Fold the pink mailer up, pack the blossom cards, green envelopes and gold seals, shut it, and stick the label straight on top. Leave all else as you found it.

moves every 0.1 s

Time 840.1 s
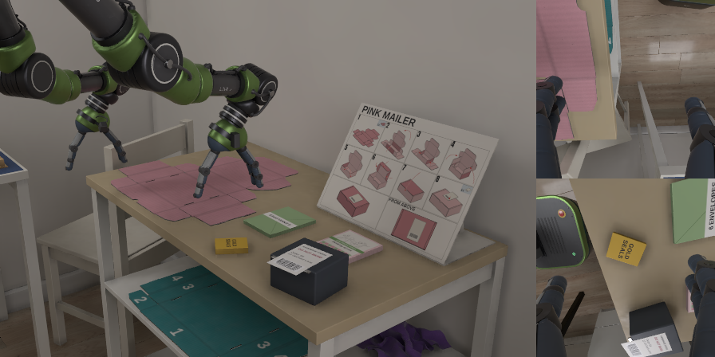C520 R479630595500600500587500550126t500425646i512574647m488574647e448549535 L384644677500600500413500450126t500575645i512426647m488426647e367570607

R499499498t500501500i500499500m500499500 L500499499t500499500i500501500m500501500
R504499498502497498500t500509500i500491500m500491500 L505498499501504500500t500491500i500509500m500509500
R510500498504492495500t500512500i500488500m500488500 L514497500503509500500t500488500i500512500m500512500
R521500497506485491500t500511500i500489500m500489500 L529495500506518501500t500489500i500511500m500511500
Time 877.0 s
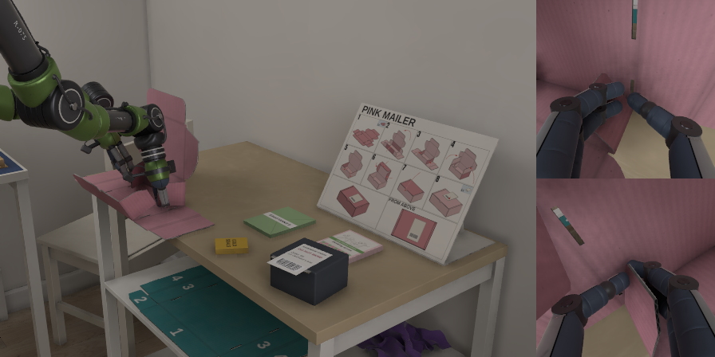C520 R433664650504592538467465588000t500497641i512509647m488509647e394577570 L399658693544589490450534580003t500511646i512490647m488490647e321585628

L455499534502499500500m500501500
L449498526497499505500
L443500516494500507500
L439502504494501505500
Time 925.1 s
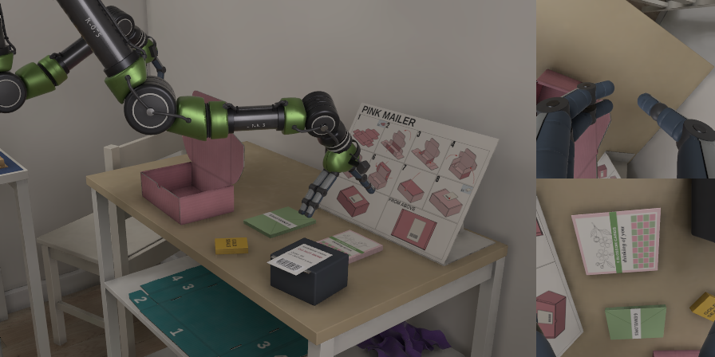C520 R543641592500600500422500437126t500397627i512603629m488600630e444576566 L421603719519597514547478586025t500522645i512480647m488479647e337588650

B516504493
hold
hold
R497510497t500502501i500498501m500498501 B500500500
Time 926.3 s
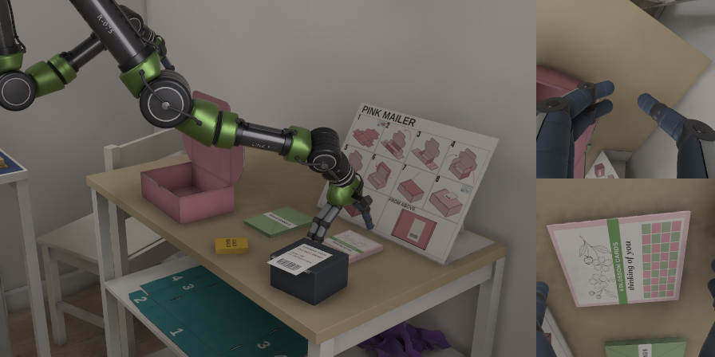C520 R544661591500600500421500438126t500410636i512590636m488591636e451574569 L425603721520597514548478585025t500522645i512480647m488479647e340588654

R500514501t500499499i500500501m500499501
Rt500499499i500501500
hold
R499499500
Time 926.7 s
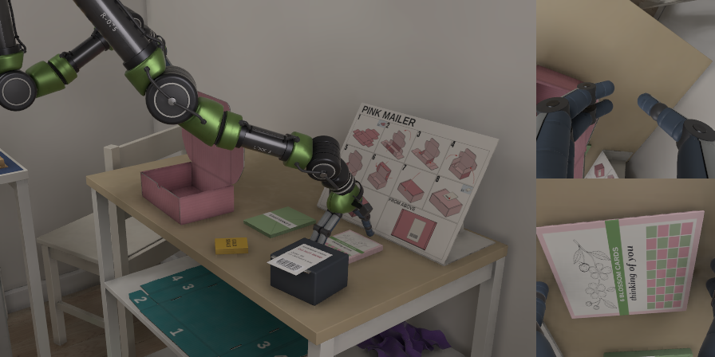C520 R545665591500600500421500438126t500410635i512590637m488590636e453572569 L426603721519597514548478585025t500522645i512480647m488479647e340588654

hold
hold
hold
R499499500
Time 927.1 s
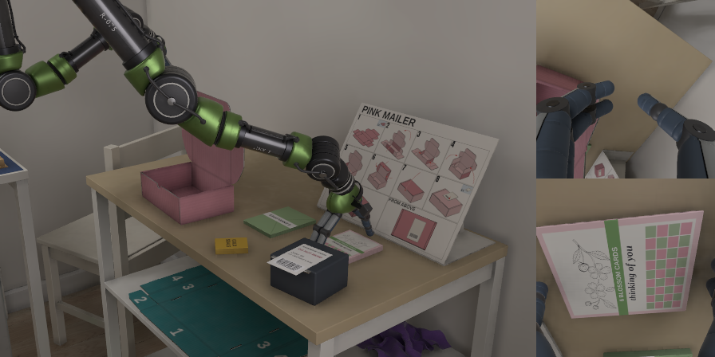C520 R545665591500600500421500438126t500409635i512590636m488591636e453572569 L425603721520597514548478585025t500522645i512480647m488479647e340588654

Rt500504503i500493505m500493505
hold
Rt500504503i500493505m500492505
Rt500504503i500493504m500492504
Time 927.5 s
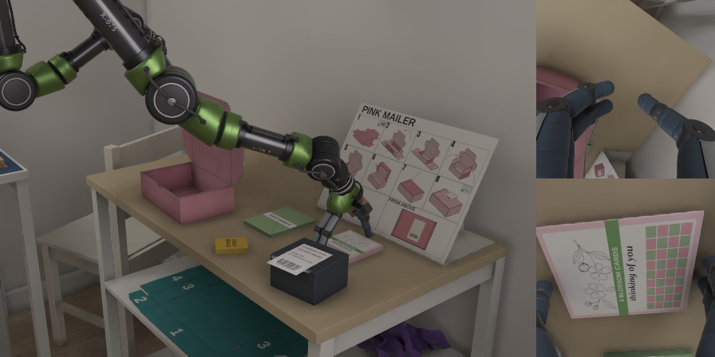C520 R545665591500600500421500438126t500413638i512584641m488583641e453572569 L425603721520597514548478585025t500522645i512480647m488479647e340588654

Rt500504503i500493504m500493504
Rt500504503i500493504m500495503
Rt500505503i500494503m500496502
Rt500505503i500495502m500495502
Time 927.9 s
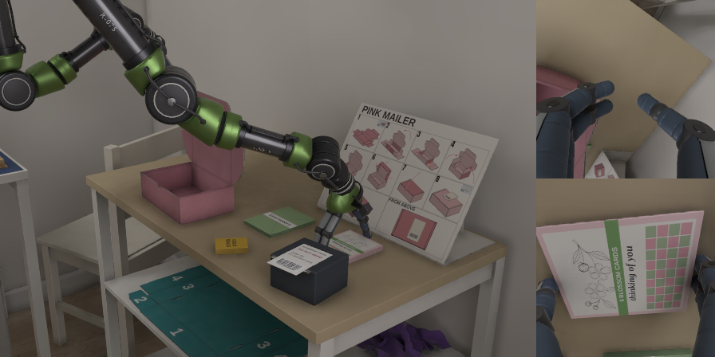C520 R545665591500600500421500438126t500419642i512576645m488576645e453572569 L425603721520597514548478585025t500522645i512480647m488479647e340588654

Rt500505503i500495501
Rt500500499i500501500m500497502
Rt500504502i500498501m500499500
Rt500509503i500494502m500497501
Rt500513505i500490503m500493502
Rt500511505
R499494500t500512505i500490504m500491504
R498484500
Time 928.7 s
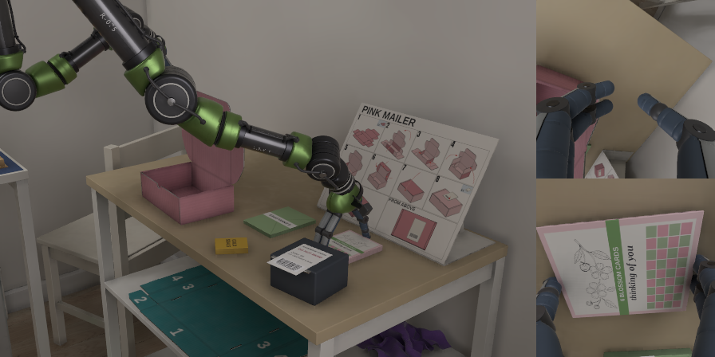C520 R545665591500600501421500438126t500422643i512575646m488575645e453572569 L425603721520597514548478585025t500522645i512480647m488479647e340588654

R499472500i500490504
R498463500m500491503
R498461500
R498465500
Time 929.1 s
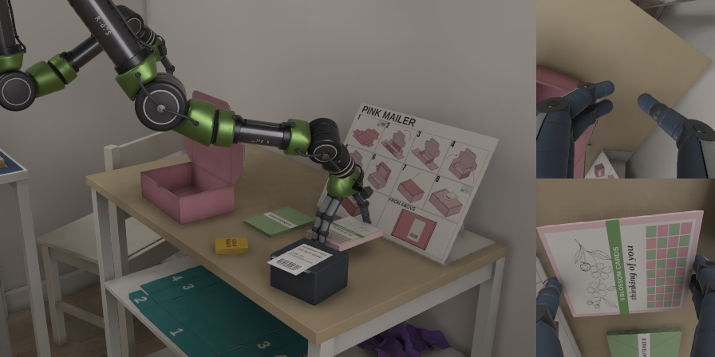C520 R545653591500600500421500438126t500422643i512575646m488575646e447576568 L425603721520597514548478585025t500522645i512480647m488479647e340588654

R499475500
hold
hold
hold
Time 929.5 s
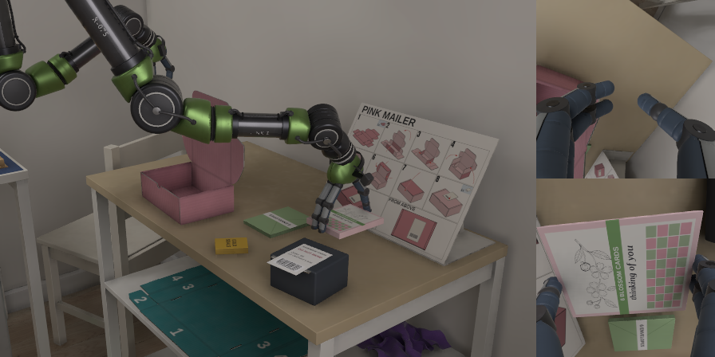C520 R544647591500600500421500438126t500422643i512574646m488574646e446576568 L425603721520597514548478585025t500522645i512480647m488479647e340588654

R485496494
R470493488
R453491482
R444488480
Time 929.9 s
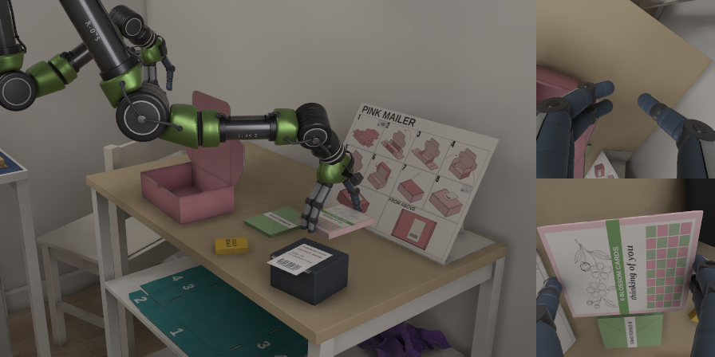C520 R536646588500600500421500438126t500422643i512574646m488574646e437581566 L426603721519597514548478585025t500522645i512480647m488479647e340588654

R438488478
R437488477
R438489477500496500500
R438489479500490500500
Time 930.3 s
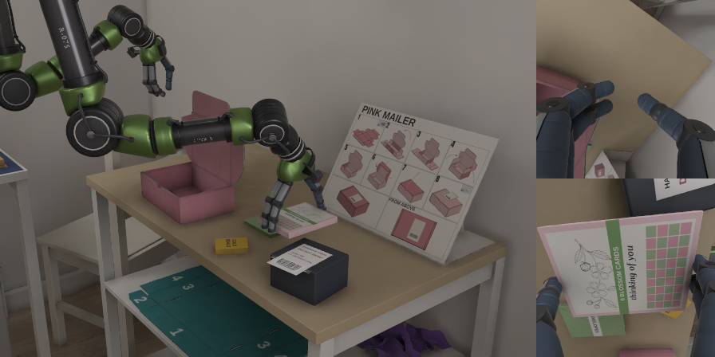C520 R514642579501600501422501438126t500422643i512574646m488574646e414587562 L425603721520597514548478585025t500522645i512480647m488479647e341588654

R437489486499480501500
R437490497499471501500
R443492516500465501500
R450494534500463500500
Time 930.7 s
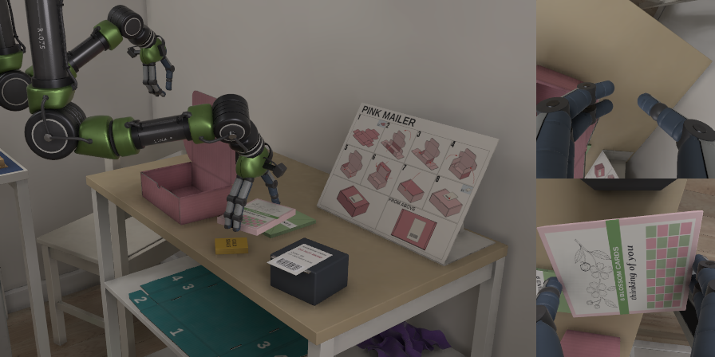C520 R492638577500600500445500417126t500422643i512574646m488574646e396588562 L425603721520597514548478585025t500522645i512480647m488479647e341588654

R457496548500463500500
R460497554500463501500
R462498555500463501500
R462498556501463501500
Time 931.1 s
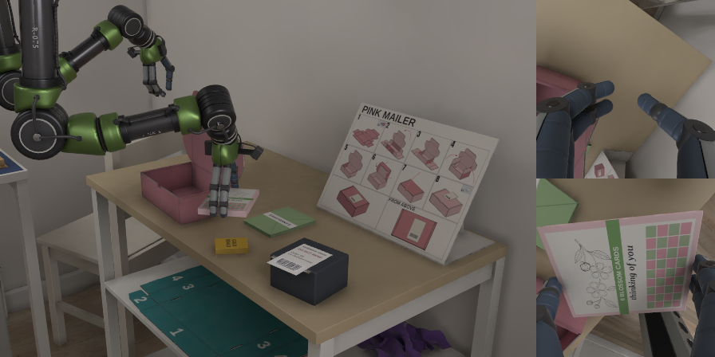C520 R477637595501600499487499401126t500422643i512574646m488574646e390587559 L425603721520597514548478585025t500522645i512480647m488479647e341588654

R462498556501463501500
R462497556501463501500
R463497556501463500500
R463498557501465500500t500510504i500489504
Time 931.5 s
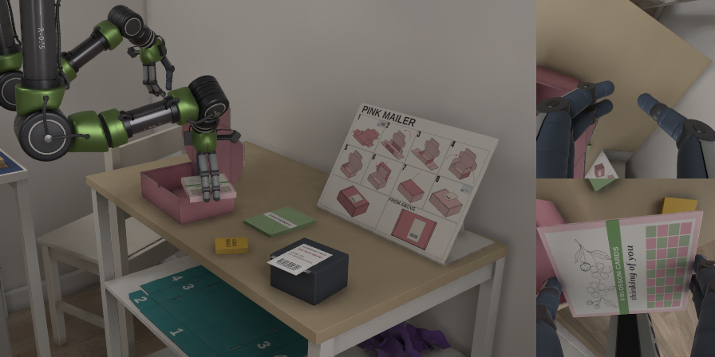C520 R463636615501600499532499405126t500422643i512574646m488574646e393588557 L425603721520597514548478585025t500522645i512480647m488479647e341588654

R465498558501473501500
R466498559501482501500
R470497561
R473498562
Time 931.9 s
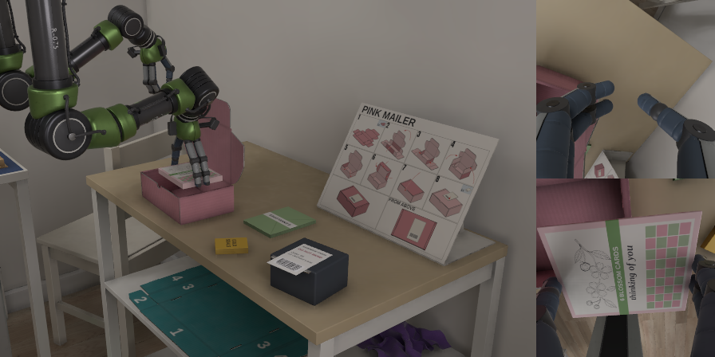C520 R451635635501600500556499417126t500421643i512574646m488574646e400588560 L425603721520597514548478585025t500522645i512480647m488479647e341588654

R477505562
R480513558
R486523543
R493530525
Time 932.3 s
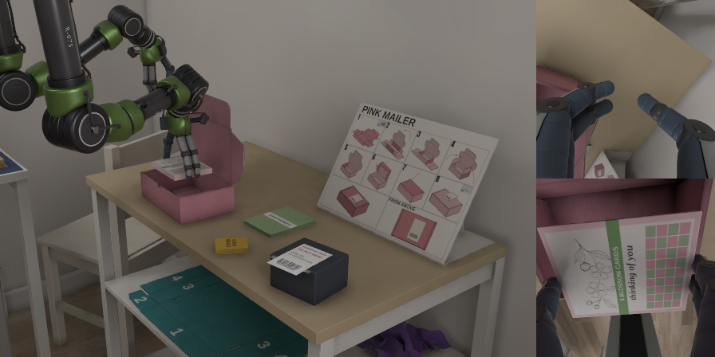C520 R444639655500600500556499417126t500421643i512574646m488574646e406588568 L425603721520597514548478585025t500522645i512480647m488479647e341588654

R498537510
R499541503
R499543500
R500542500
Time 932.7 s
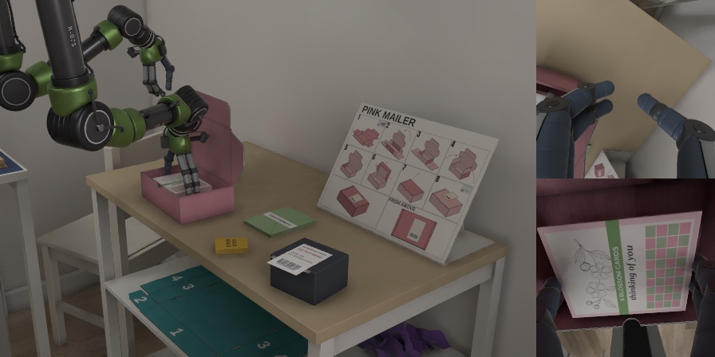C520 R443654658500600500556500417126t500421643i512574646m488574646e407587571 L425603721520597514548478585025t500522645i512480647m488479647e341588654

R500533500
R500523500
R499512499
hold
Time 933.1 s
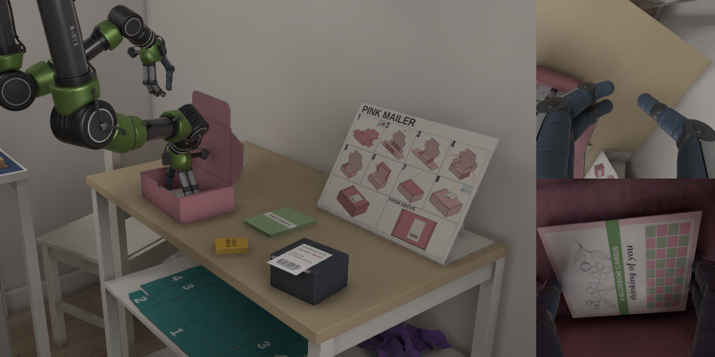C520 R443664658500600500556500417126t500421643i512574646m488574646e408587572 L425603721520597514548478585025t500522645i512480647m488479647e341588654

R499500499
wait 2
Rt500508503i500492503m500494502
Rt500503501i500497501m500498501
Rt500499500i500501500m500501500
Rt500498499i500502499m500502499
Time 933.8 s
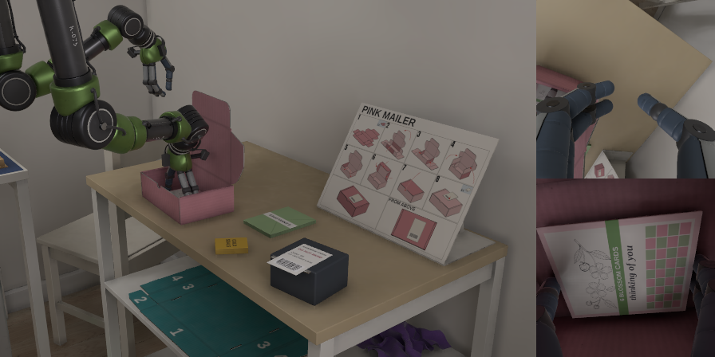C520 R443664658500600500556500417126t500419642i512576646m488576646e408587572 L425603721520597514548478585025t500522645i512480647m488479647e341588654

Rt500497498i500503498m500503498
Rt500496497i500504497m500504498
Rt500487491i500514491m500514491
Rt500487491i500516489m500516489
Rt500492494m500512491
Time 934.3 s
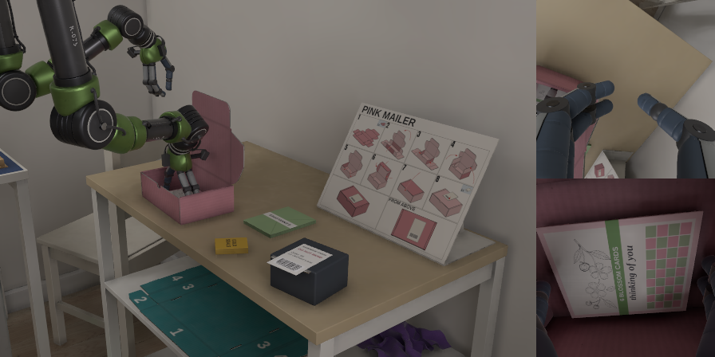C520 R443664658500600500556500417126t500409635i512587639m488587639e408587572 L425603721520597514548478585025t500522645i512480647m488479647e341588654

Ri500506495
hold
hold
R500497499
R499484499
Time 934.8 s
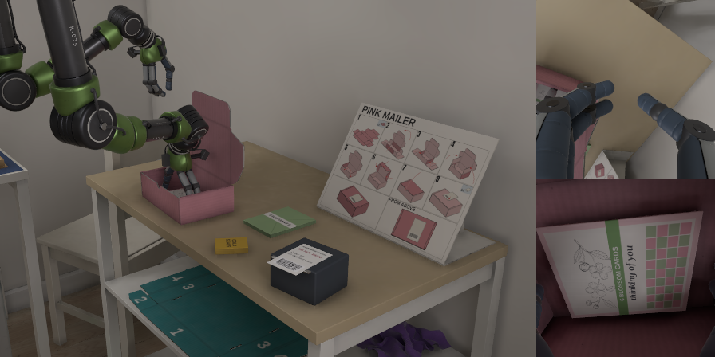C520 R443664658500600500556500417126t500406633i512592634m488592634e408587572 L425603721520597514548478585025t500522645i512480647m488479647e341588654

R499467498
R498449497
R500439492
R506444476
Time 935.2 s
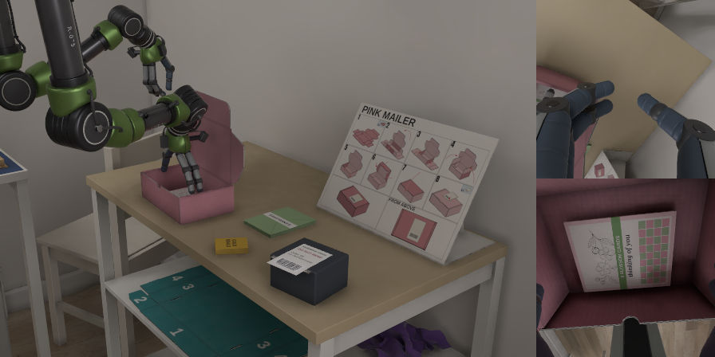C520 R443648657500600501556501417126t500406633i512592634m488592634e406588569 L425603721520597514548478585025t500522645i512480647m488479647e341588654

R514457459499501500500
R521475445499506500500
R526489438499513500500
R529499435499521500500
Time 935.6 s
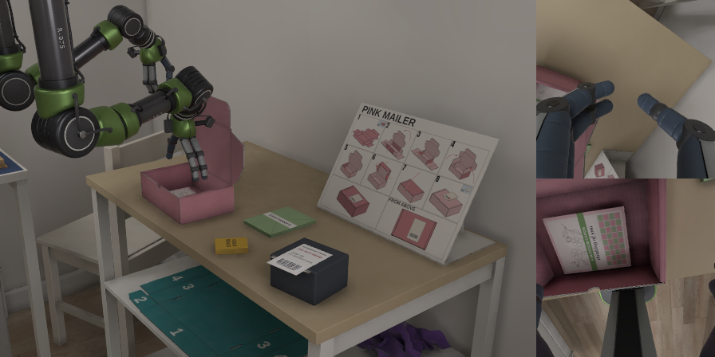C520 R450637640500600501550500414126t500406633i512592634m488592634e400588561 L425603721520597514548478585025t500522645i512480647m488479647e341588654

R532502436500527500500
R534504437500530500500
R537504439499531500500
R540505442499532500500
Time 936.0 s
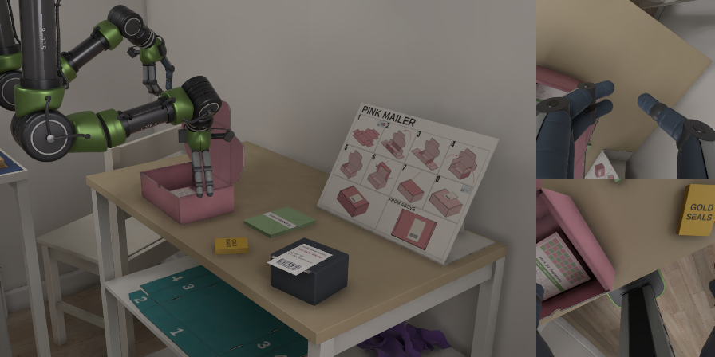C520 R462638618500600501518501402126t500406633i512592634m488592634e392587556 L425603721520597514548478585025t500522645i512480647m488479647e341588654

R545506449499532500500
R552507470499532500500
R559508494499532499500
R562508518499531499500
